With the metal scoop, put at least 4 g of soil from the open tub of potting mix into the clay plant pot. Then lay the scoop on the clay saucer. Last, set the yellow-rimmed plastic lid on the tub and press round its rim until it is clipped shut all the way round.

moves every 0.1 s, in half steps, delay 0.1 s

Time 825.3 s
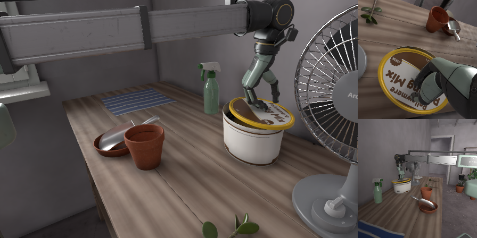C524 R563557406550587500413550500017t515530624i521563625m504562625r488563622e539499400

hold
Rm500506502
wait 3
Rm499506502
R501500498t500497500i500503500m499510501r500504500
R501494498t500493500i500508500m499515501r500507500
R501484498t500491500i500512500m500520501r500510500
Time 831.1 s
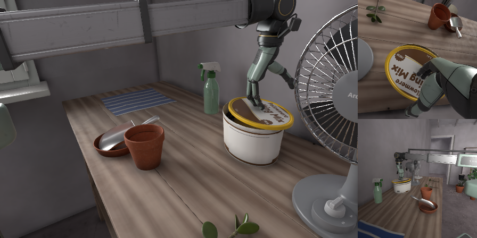C524 R568551406556583499417556500087t514498624i521602625m504598624r488596622e540495400

R482468507503574490500i499500500
R481480509501592488500i500490502
R480490510504604488500i500488503m500499500
R486494509504608488500
R488494509507608488500i500496501
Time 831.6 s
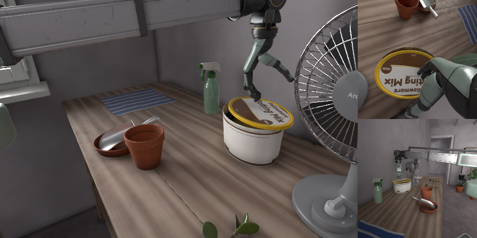C524 R564546407553579470433561543087t515496624i521600625m504598625r488597622e536490403

R496496509508608489500
R500496507511608488500
R504498505513608490500
R506498505516608489500
R509496504518608489500
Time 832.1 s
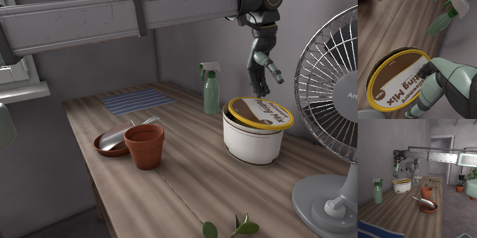C524 R563546408525579444487560579086t515496624i521597625m504597625r488597622e534490405

R512496504520606490500
R513496502521606488500
R516500499523606489500
R518504499526606489500
R521510498527606490500
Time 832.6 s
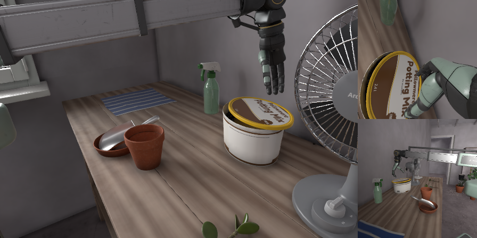C524 R564546409490586450550548572086t515496624i521597625m504597625r488597622e536490403

R524514498530604490500
R526520499532604491500
R525522496532598491500
R522520497527582490500
R518514496520562493500
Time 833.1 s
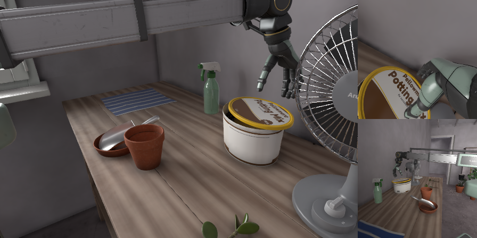C524 R568550410470595487592532524086t515496624i521597625m504597625r488597622e536494397

hold
hold
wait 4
R498498499
R498498499500502500500
hold
